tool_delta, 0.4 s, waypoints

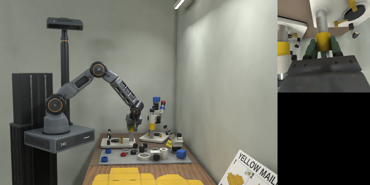R -45 381 1673, -19 79 58, -95 1 -32, 40. Base. Camera 1306, 0 9 100, 100 -1 0

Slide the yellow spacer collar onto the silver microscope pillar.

R501500502500500499510 B500500500
